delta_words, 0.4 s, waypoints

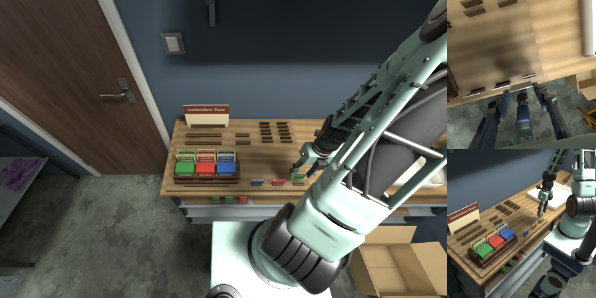R 323 641 325, 1 100 1, 100 -1 0, 59. Base. Head 0 55. Camera 1580, 0 82 57, 100 0 0

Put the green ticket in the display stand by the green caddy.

R left 162 up 10 near 3 tipaway 0 close 9 B500500500
